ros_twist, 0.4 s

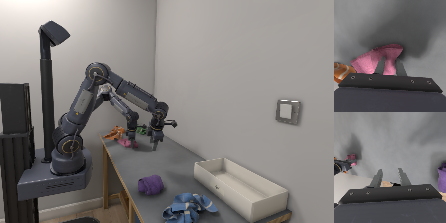R 458 -268 910, 4 47 -88, -8 -88 -47, 44. L 470 151 785, 9 29 -95, -29 -91 -31, 28. Base. Camera 87 -1167 1231, 44 89 -14, 90 -44 4

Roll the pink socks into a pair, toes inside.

right_twist: {linear: {x: 0.000, y: 0.000, z: 0.000}, angular: {x: 0.00, y: 0.00, z: 0.00}}
right_gripper: {position: 0.044}
left_twist: {linear: {x: 0.004, y: 0.011, z: -0.005}, angular: {x: 0.01, y: 0.00, z: 0.00}}
left_gripper: {position: 0.009}
cmd_vel: {linear: {x: 0.000, y: 0.000}, angular: {z: 0.000}}
